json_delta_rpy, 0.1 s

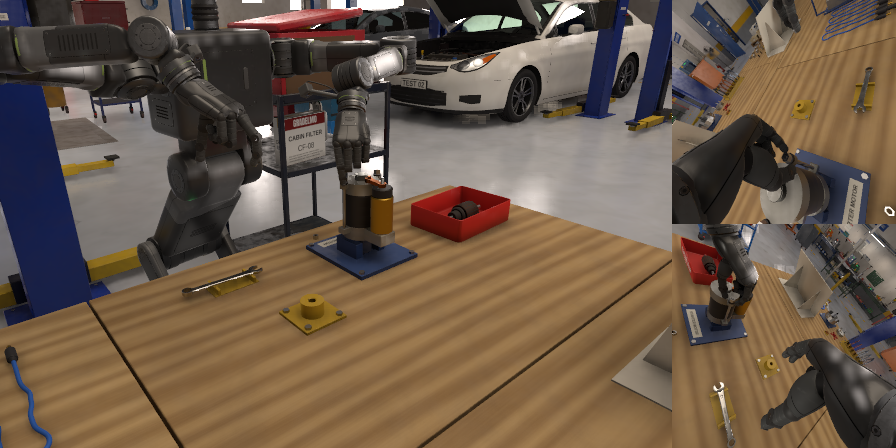R 403 -246 1081, 0 0 -100, 87 50 0, 92, tips 15 -7 124, 24 100 125, 6 100 125, -10 40 66, -22 39 59. L 455 2 994, 1 -1 -100, -63 77 -1, 10, tips 15 -29 124, 15 -65 125, 6 -43 73, -10 -40 63, -21 -39 58. Base. Camera 1147 -740 1312, -64 66 -39, 72 69 -2

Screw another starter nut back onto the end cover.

{"left": {"rotation": {"roll": -0.1, "pitch": -0.1, "yaw": 9.7}}}
